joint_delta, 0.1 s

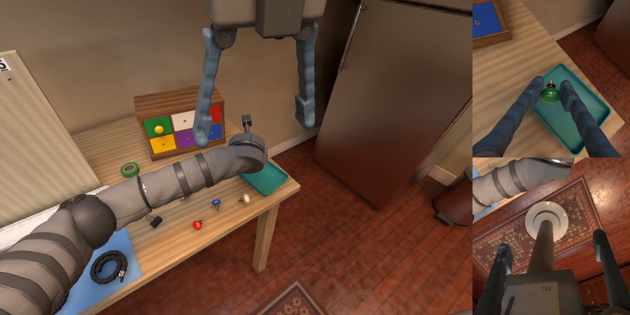R joints 127 33 -81 114 -94 127 -140, 327 -94 1255, 0 0 -100, 5 -100 0, 124. L joints 63 -2 -80 80 47 -85 -95, 629 -186 897, 67 -25 -70, -37 -93 -2, 25. Camera 100 -18 1430, 70 -16 -70, -22 -98 0

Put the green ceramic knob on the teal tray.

R500500500500500499501500 L498462489452516542455490
